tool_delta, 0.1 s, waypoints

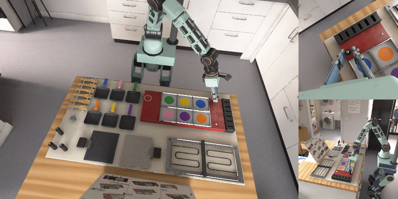R 419 803 591, 39 90 -17, -38 -1 -93, 29. Base. Camera 892, 3 82 57, 100 -4 0

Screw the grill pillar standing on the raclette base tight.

R504501499502457500500 B500501500
